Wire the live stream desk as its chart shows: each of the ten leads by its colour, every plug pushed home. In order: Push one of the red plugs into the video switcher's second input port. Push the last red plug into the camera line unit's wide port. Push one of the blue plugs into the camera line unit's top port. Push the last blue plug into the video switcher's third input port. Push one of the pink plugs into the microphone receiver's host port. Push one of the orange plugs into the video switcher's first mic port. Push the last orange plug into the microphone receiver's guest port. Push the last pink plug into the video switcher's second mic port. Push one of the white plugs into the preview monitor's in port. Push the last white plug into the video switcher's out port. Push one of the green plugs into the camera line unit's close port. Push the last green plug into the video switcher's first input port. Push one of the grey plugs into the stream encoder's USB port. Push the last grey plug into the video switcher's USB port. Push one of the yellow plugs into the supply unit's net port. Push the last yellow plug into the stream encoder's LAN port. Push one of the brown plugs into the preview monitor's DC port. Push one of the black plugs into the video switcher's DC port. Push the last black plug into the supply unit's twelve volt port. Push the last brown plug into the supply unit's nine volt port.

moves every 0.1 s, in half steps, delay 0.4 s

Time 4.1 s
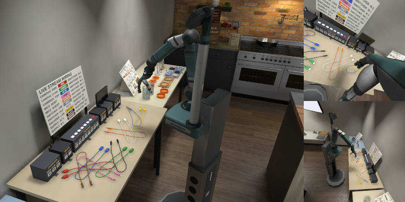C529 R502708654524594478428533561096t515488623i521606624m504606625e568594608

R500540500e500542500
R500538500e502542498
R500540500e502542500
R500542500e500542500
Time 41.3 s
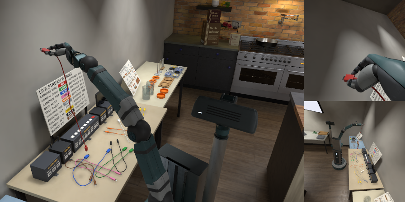C529 R392596526401513503499472596006t515532624i515561625m507545562e500656457

B500500471
R500500500 B500500461
B500500451
R503498504 B500500443
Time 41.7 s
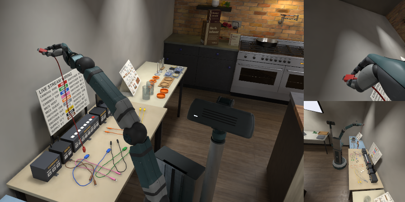C529 R391596526401513505501472596006t515532624i516561625m507545562e497656454

B500500436
B500500430
R500500500500500500500 B500500425
R502500502 B500500422
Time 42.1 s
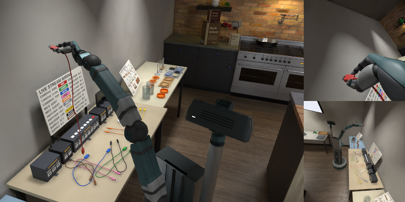C529 R400596541402513516512472595006t515532624i516561625m507545562e498656458

B500500421
B500500421
B499499423
B499499426
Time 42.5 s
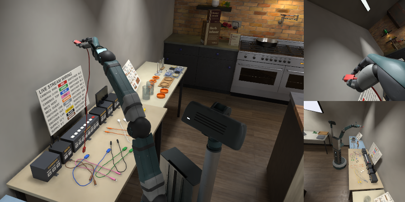C529 R423595566407513536531472591006t515532624i516561625m507545562e501656465

B500499432
B500499439
R498500498 B500499447
B500499456
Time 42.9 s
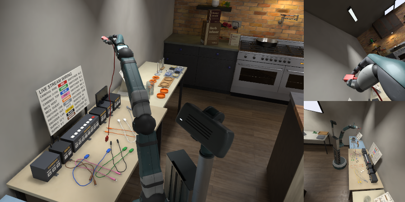C529 R454596588419513557552472581006t515532624i516561625m507545562e506656471

R500500500 B500499467
R498500498 B500499477
B500499488
R498500498
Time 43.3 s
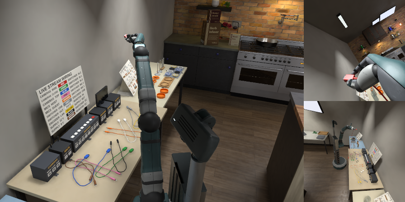C529 R482596600431513571566472570006t515532624i516561625m507545562e511656476

hold
hold
hold
B500500500
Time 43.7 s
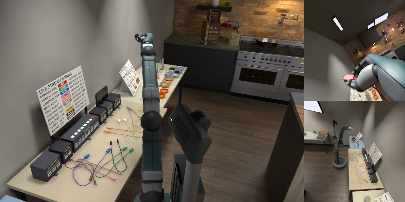C529 R494596603436513576571472565006t515532624i516561625m507545562e514656477

hold
hold
R475506495500496500500
R447514490498490498500
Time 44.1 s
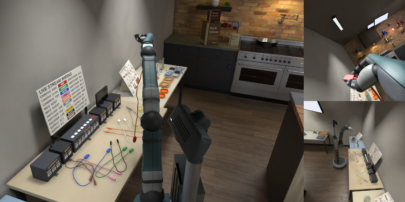C529 R493596603436513576571472565006t515532624i516561625m507545562e514656477

R415520481496484499500
R390526476496480499500
R378530470493478497500
R377530462489476496500
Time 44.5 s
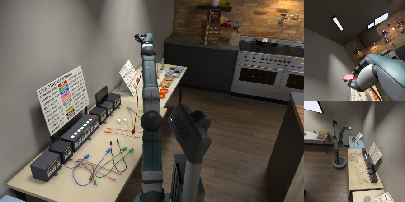C529 R492596603435513575570472566006t515532624i516561625m507545562e513656476

R378530456487476494500
R379530451487476494500
R378530447486476492500
R381530441484476493500
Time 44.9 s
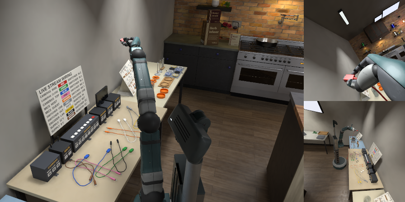C529 R470602598425516565560474576006t515532624i516561625m507545562e510655472

R384530434484476493500
R387530430486476490500
R389530427488476490500
R392530423488476490500
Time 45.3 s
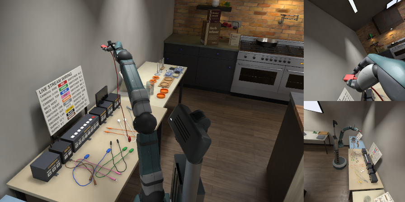C529 R445609588417525549545479587006t515532624i516561625m507545562e506654470

R397530416488476490500
R400530411488476490500
R403530406488476488500
R407530403487476486500
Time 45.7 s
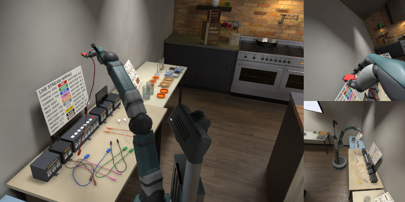C529 R421616573411534531528486595006t515532624i516561625m507545562e501655468

R415532402489476486500
R429536401489478484500
R464552407484482481500
R501570418483488477500
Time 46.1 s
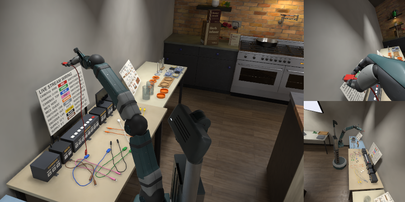C529 R400622555410543512510493599006t515532624i516561625m507545562e496655467

R541580437483494475500
R569586455481500473500
R584588470481506473500
R590588481481508475500
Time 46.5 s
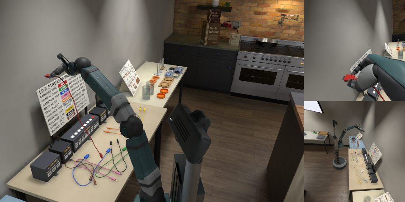C529 R387632535416554494494503600006t515532624i516561625m507545562e493655463

R594588489483510477500
R595586497486510478500
R597586508486514482500
R597588519487518484500
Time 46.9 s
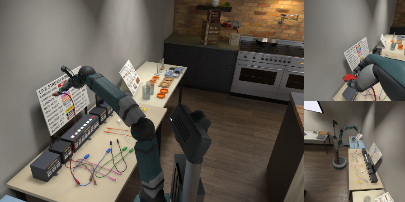C529 R400651524427566485495517598006t515532624i516561625m507545562e506651453

R593588531490520488500
R590590544492520489500
R582590560495522493500
R573590574499524496500
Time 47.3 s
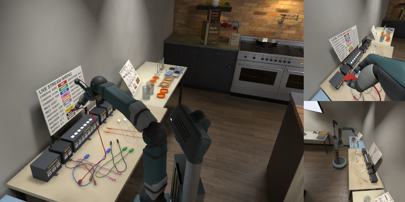C529 R421670522435574483507528596006t515532624i516561625m507545562e518650444

R561588584504522499500
R552590592507520503500
R536590597511516504500
R523590600513514506500
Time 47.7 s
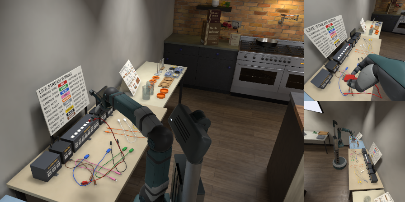C529 R439690529438577488523533591006t515532624i516561625m507545562e522651438

R507590601515510505500
R494590601516508507500
R482592599516506507500
R471592597516502507500
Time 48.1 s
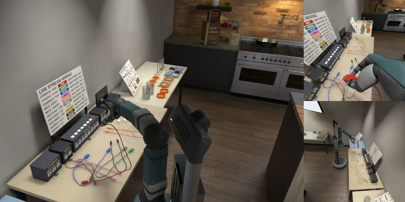C529 R448709547436577500535530589006t515532624i516561625m507545562e517650444

R460590591518500507500
R451590586518498507500
R444590580518496507500
R434592573518496507500
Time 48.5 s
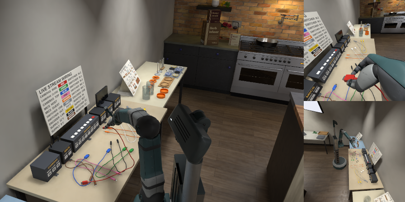C529 R446729568432573511539523589006t515532624i516561625m507545562e508652462

R427592567518494509500
R424592561518494511500
R419592554520492510500
R417590546523492512500
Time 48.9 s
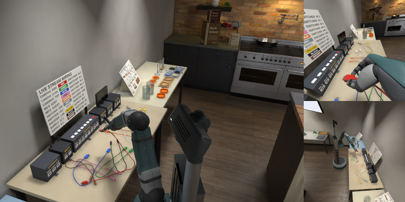C529 R436748586429569517536515592006t515532624i516561625m507545562e497661483

R422588539521492512500
R431582531518494511500
R446574524512494508500
R458564516
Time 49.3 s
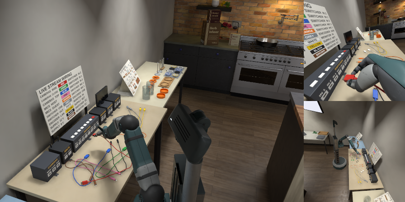C529 R419768599424562521531505595006t515532624i516561625m507545562e485679501

R472548511502498502500
R481534510
R491518506
hold
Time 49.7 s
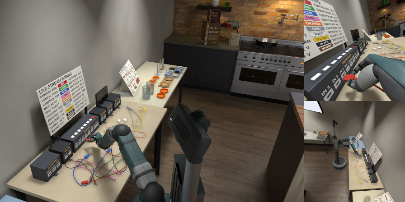C529 R404785605419554524526496597006t515532624i516561625m507545562e475700511

hold
hold
R486500503496500503500
R475500507495502505500
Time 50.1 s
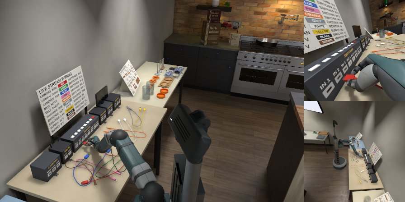C529 R399793607419554523524496597006t515532624i516561625m507545562e472709513

R475500507497500505500
R483498505
R488498500502498500500
R487498498506496499500t504526490i505473488
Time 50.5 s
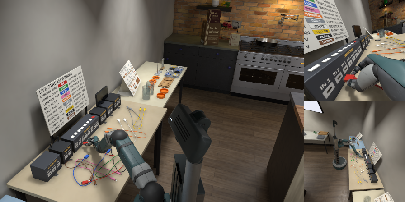C529 R398793607418553523525497597006t515532624i516561625m507545562e471709513

R487500498510496498500
R487500498508496499500
R487502498496500501500
R487502498485504505500
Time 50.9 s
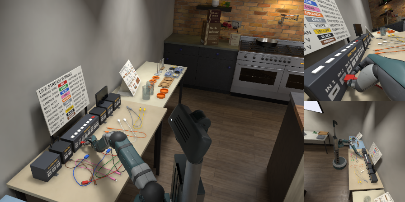C529 R395793608417552522524498597006t515532624i516561625m507545562e470712513

R486502499479506506500
R486502499480506504500
R486500499494500501500
R484502499508496499500
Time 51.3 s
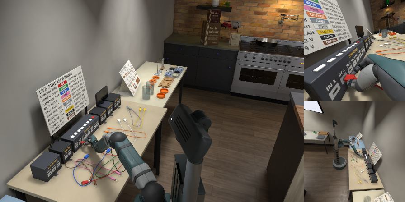C529 R394793608417552522523496597006t515532624i515561625m507545562e470712513

R482504499514494497500
R480504500512494498500
R476502500508496499500
R478502500t503526490
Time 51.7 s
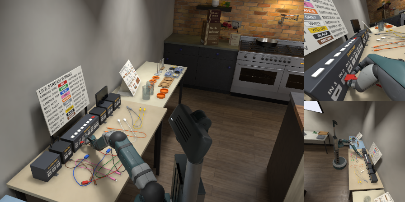C529 R394792608417552519527507596006t514532624i515561625m507545562e470711513

hold
R480500500
hold
hold
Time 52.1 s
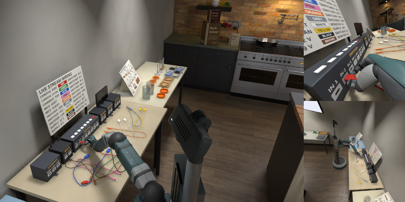C529 R393793609417552521524499597006t515532624i515561625m507545562e469713513

R492500501t502514496i502486495
R502500502500500500500t501500500i500499500
R502500502t500498500i500502500
R500500500500500500500t500496500i500504500
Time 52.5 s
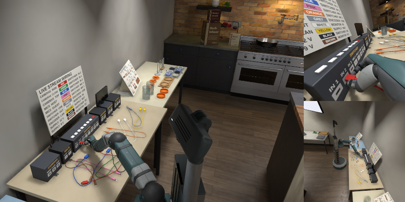C529 R392793609417552521524499597006t514532624i515561625m507545562e469713513

R500500502t500495500i500506500m500500502
R502498502t500495500i500507500m500499507
R508486499t501497500i500504500m500499506
R513472495500502500500m500500506
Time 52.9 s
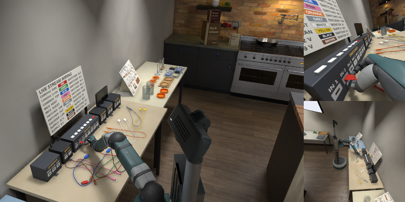C529 R393793608417552521524499597009t514530624i515563626m507545562e469713513

R521454492m500500503
R526442485
R530442462497498493500m500500502
R535452435493494483500m500500502
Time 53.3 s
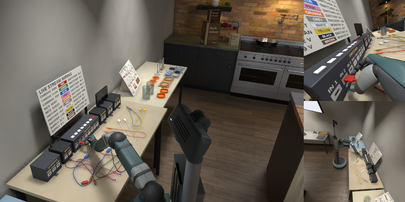C529 R393792609417552521524499597017t514525624i515569625m507544568e470711513

R542464407491490475500m500500502
R546472386489486472500m500500502
R546478377488484470500m500500502
R546478375486482468500
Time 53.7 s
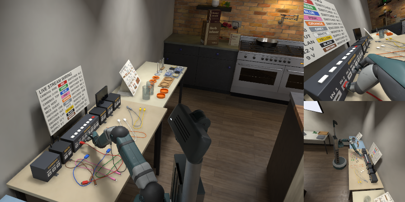C529 R399781605418553522525499597017t515524624i515569625m507544571e474698509

R544478376486480468500
R544478376486478468500
R544480376486476468500
R544480376486476468500
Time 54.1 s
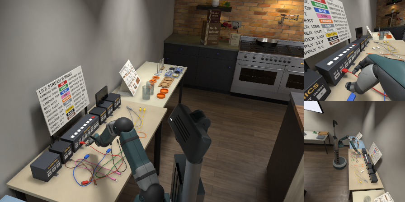C529 R410775582428569510517502599017t515524624i515569625m507543573e480677497

R544478374484474470500
R544478376484472470500
R544480376484470470500
R544480376484468470500
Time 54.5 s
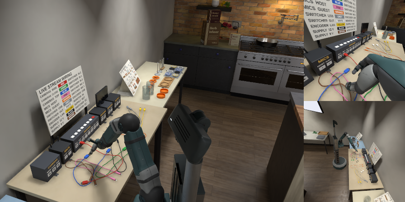C529 R421771555445584494503509600017t515524624i515569625m507543574e489663481

R542480374485466472500
R542480374485464472500
R542482374485460472500
R541482372485458472500
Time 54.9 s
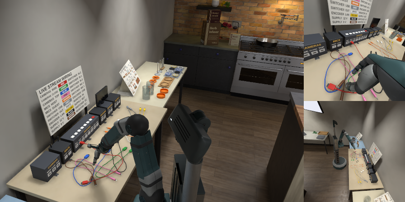C529 R432766529467591476487520597017t515524624i515569625m507544574e500654464

R541482372485456472500
R540482377487454474500
R530484399488460478500
R519488427491470483500
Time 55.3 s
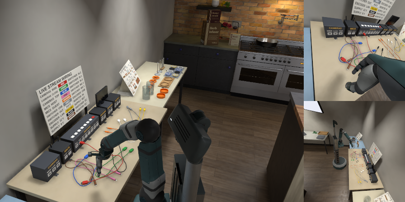C529 R443762502493592462467534588017t515524624i515569625m507544574e511650450

R507494460494482491500
R501498484
hold
hold
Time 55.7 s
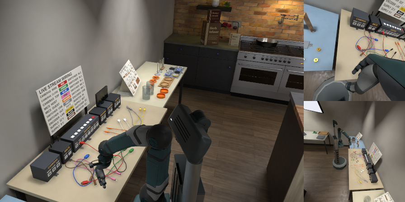C529 R454758478522588457449548572017t515524624i515569625m507544574e522650442

hold
hold
R500500498500500500500 B500500499
B500500496
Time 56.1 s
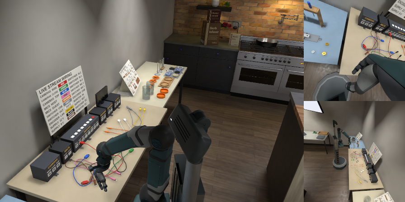C529 R455758473529586457446551566017t515524624i515569625m507544574e524651441

B500500491
B500500486
B500500482
B500500478
R500500502 B500500473
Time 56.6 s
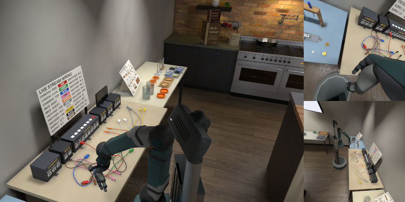C529 R455758473528586457446552567017t515524624i515569625m507544574e524651441

B500500469
B500500465
B500500461
B500500457
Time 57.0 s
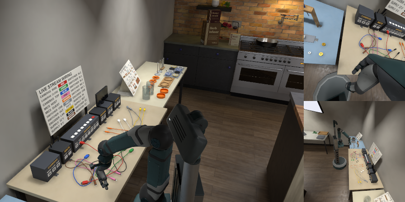C529 R456758477526586455450552569017t515524624i515569625m507544574e523651442

B500500453
B500500449
B500500445
B500500442
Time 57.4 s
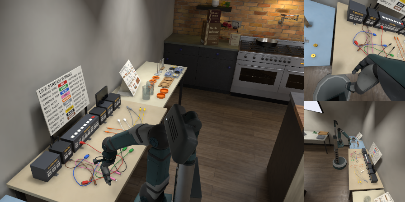C529 R460758484521586453457552574017t515524624i515569625m507543574e523650443

B500500439
B500500436
B500500432
B500500430
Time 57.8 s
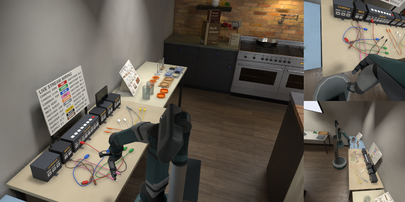C529 R467758495514586450469552580017t515524624i515569625m507544574e522650444

B500500426
B500500424
B500500423
B500500421
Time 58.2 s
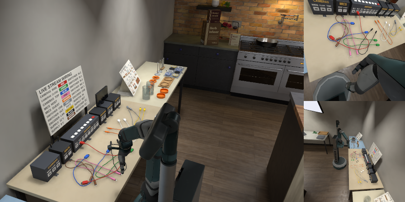C529 R477758506504586448485552584017t515524624i515569625m507544574e522650446

B500500419
R502500502 B500500416
B500500415
B500500415
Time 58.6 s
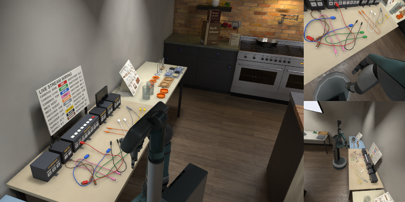C529 R492758517492586449504552586017t515524624i515569625m507544574e522650448

B500500413
B500500413
B500500412
B500500413
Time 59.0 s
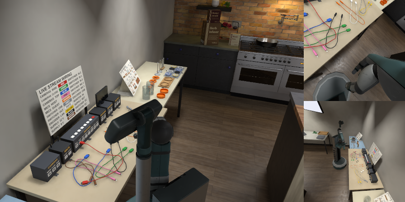C529 R511758525480586452525552582017t515524624i515569625m507544574e523650450

B500500412
B500500412
B500500413
B500500413
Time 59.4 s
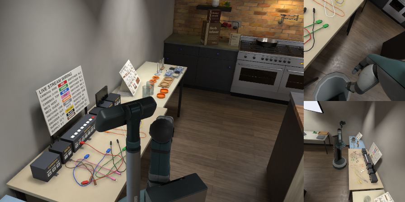C529 R532758527468586459546552572017t515524624i515569625m507544574e524650452

B500500414
B500500416
B500500418
B500500420
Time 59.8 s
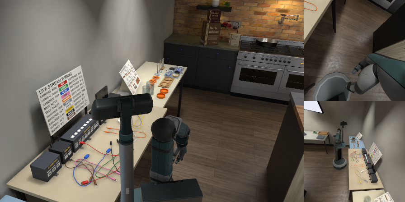C529 R553758524459586469563552558017t515524624i515569625m507543574e526650454

B500500421
B500500423
B500500426
B500500428
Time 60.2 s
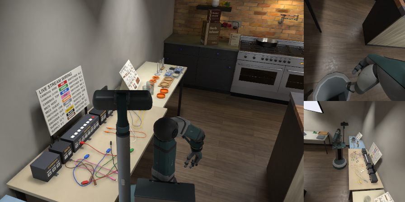C529 R572758516452586480576552540017t515524624i515569625m507544574e528650455

B500500431
R500500500 B500500434
B500500437
B500500440
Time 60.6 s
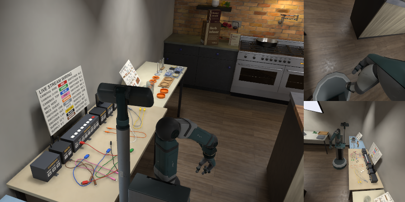C529 R587758505449586492583552521017t515524624i515569625m507544574e530650456

B500500444
B500500447
B500500451
B500500455
